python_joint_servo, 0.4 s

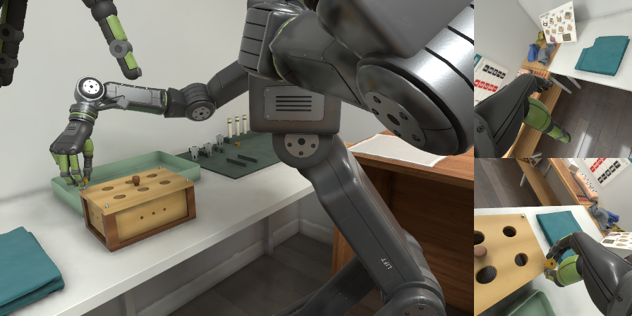R joints 57 -2 -47 60 66 -79 -49, 522 92 894, 0 0 -100, -2 100 0, 16, tips 15 30 124, 24 61 125, 7 62 125, -10 43 56, -22 42 51. L joints 103 121 -53 128 99 -100 26, 203 481 1174, -1 0 -100, -94 -34 1, 96, tips 15 12 123, 21 -106 124, 4 -106 125, -13 -107 122, -28 -104 102. Torso joints 435. Base. Camera -26 768 1192, 22 -92 -31, -97 -22 -3
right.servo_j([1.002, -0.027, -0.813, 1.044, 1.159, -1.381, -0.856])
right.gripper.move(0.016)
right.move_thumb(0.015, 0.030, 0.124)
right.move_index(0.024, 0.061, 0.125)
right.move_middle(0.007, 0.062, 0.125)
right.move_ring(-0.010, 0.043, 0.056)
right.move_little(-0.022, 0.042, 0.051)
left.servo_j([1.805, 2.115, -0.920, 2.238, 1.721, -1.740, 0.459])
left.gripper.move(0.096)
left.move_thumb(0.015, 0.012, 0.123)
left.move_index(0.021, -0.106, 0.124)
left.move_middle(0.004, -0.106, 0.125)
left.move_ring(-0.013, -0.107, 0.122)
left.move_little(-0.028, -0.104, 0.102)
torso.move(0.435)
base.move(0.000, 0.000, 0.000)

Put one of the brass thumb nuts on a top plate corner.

right.servo_j([0.999, -0.022, -0.813, 1.057, 1.158, -1.384, -0.849])
right.gripper.move(0.002)
right.move_thumb(0.016, 0.048, 0.118)
right.move_index(0.022, 0.052, 0.122)
right.move_middle(0.006, 0.053, 0.121)
right.move_little(-0.021, 0.042, 0.051)
